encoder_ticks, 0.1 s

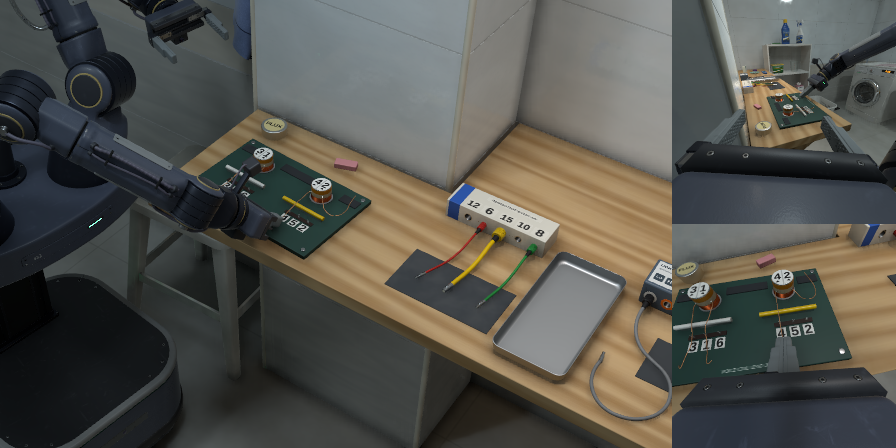R joints -33 58 -10 72 51 46 85, 536 200 876, 2 76 -64, 100 -3 0, 0. L joints 22 -38 -77 131 42 84 40, 150 384 995, 97 -23 -7, -23 -97 -12, 110. Torso joints 399. Camera 1504 -781 2099, -48 57 -67, 75 66 3
1674,2704,1930,2862,2623,2575,3020,0,2300,1612,1166,3535,2525,3007,2501,110,399

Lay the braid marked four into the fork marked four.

1674,2705,1930,2861,2622,2575,3020,14,2301,1612,1167,3535,2525,3007,2501,110,399
